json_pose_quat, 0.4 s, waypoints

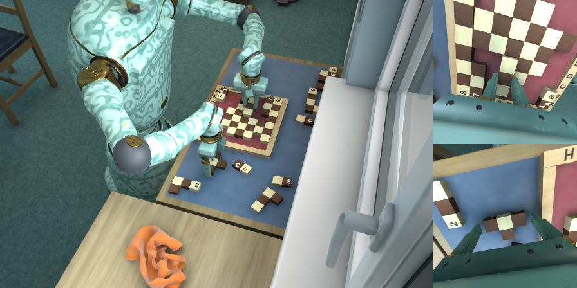R 427 -206 26, 0 0 -100, -5 100 0, 105. L 479 55 47, 0 0 -100, -100 0 0, 28. Base. Camera 756 -946 1100, -25 58 -78, 94 33 -5
{"right": {"position": [0.427, -0.206, 0.026], "rotation": [0.001, 0.024, -1.000, -0.001], "gripper": 0.105}, "left": {"position": [0.479, 0.055, 0.047], "rotation": [0.001, -0.706, 0.708, 0.001], "gripper": 0.028}, "base": [0.000, 0.000, 0.000]}

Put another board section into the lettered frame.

{"right": {"position": [0.427, -0.206, 0.024], "rotation": [0.001, 0.031, -1.000, 0.002]}, "left": {"position": [0.479, 0.055, 0.045], "gripper": 0.000}, "base": [0.000, 0.001, 0.000]}
